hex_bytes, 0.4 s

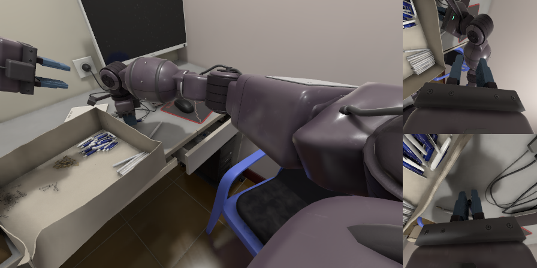R -262 407 531, 0 100 0, -34 0 94, 10. L -330 177 406, 54 53 66, 32 -85 42, 30. Camera 443, 0 67 75, 100 0 0

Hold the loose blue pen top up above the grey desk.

78A7FA62A841703CF0FFF800800800800800800ADF
